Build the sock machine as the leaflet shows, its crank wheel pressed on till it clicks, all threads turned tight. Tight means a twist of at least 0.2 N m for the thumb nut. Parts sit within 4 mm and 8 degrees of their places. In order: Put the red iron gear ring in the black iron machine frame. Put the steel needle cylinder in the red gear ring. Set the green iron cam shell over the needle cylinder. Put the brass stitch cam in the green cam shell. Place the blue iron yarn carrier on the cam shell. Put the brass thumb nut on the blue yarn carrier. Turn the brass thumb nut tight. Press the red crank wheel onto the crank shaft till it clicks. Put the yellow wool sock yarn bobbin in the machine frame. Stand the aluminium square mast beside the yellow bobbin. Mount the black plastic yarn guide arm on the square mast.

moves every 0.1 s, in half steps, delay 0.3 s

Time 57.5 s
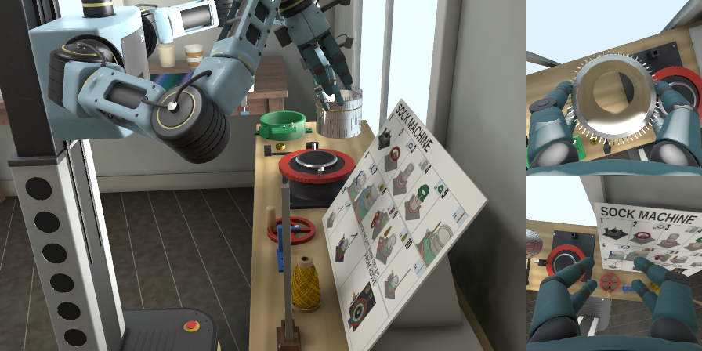C525 R529557478544589505511500401051t519466631i519534631m481534631r481466631e471560430 L541591562538592487468500405108t520561631i519436631m481442632r481557632e474543629

L439496381498522500500i501577486m501574481r501428481e533494431
L452508408500516498500i501577486m501574481r501427481e523498448
R496498501 L467520440500512500500i502577486m501574481r501428481
L483518474i502577486m502574481r502428481
L491508492i502577486m502574481r502428481
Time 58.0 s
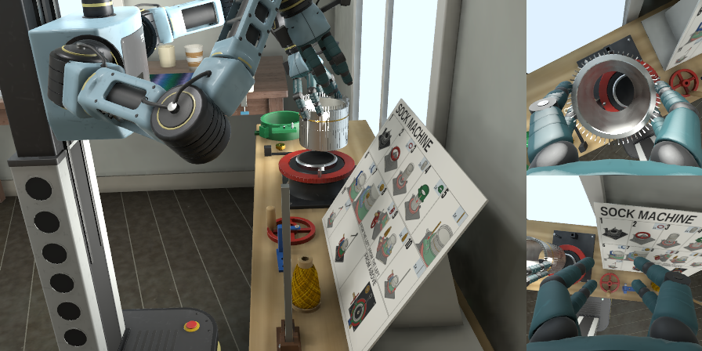C525 R529557478544590505511500401051t519466631i519534631m481534631r481466631e471560430 L529590536536592481453500411108t520561631i519436631m481442632r481557632e481541616

Li502577486m502574481r502428481
L496496501498500498500i502577486m502574481r502427481
Li502577486m502574481r502427481
Li502577486m502574481r502428481
Li502577486m502574481r502428481
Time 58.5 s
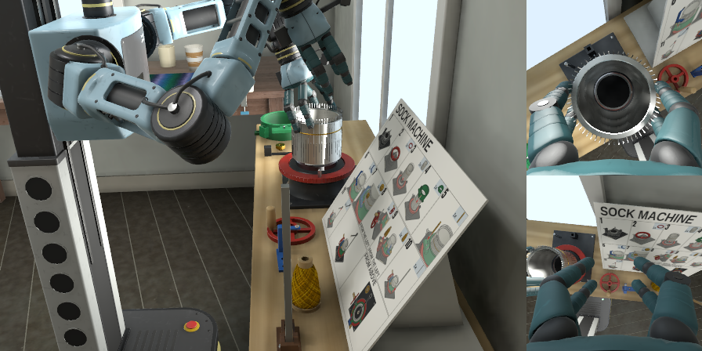C525 R529557478544589505511500401051t519466631i519534631m481534631r481466631e471560430 L526593530535592480450500413108t520561631i519436631m481442632r481557632e482542613

L497496504i502577486m502574481r502428481
L497500504i502577486m502574481r502427481
L497502504i502577486m502574481r502427481
L497504504i502577486m502574481r502428481
L497504504i502577486m502574481r502428481
L495504503i502577486m502574481r502428481
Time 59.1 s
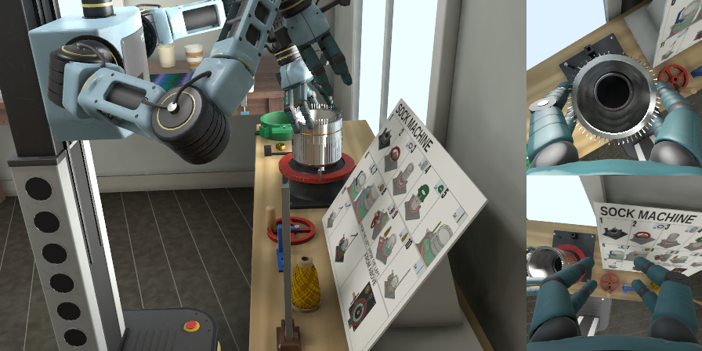C525 R529557478544589505511500401051t519466631i519534631m481534631r481466631e471560430 L526594530535591480450500413108t520561631i519436631m481442632r481557632e482543614

L495504503i502577486m502574481r502427481
L496504501i503577486m502574481r502427481
L496504501i503577486m502574481r502428481
L496506501i503577486m503574481r503428481
L496506501i503577486m503574481r503428481
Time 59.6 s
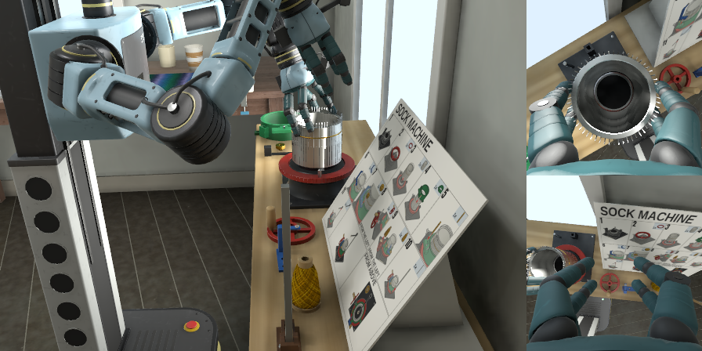C525 R529557478544589505511500401051t519466631i519534631m481534631r481466631e471560430 L526596531535591480450500413108t520561631i519436631m481442632r481557632e482544614

L498508502i503577486m503574481r503427481
L498504502i503576486m503574481r503428481
Li503576486m503574481r503428481
Li503576486m503574481r503427480
Lt497449498i503576487m503574482r503427481
